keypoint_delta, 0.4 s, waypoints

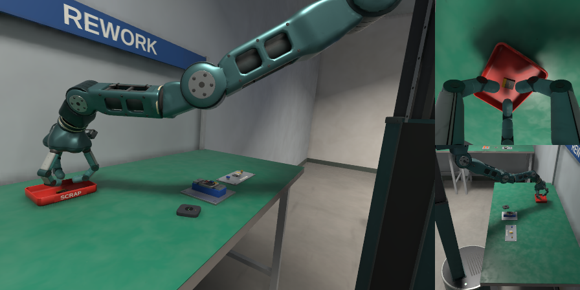R -384 204 519, -15 99 2, 83 14 -54, 31, tips 0 -24 136, 20 12 136, -21 12 137. Base. Camera 1036, 1 15 99, 100 -7 0

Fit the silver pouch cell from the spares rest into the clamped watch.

R499476499498500505505501499t500501500i500500500m500500500 B500500500
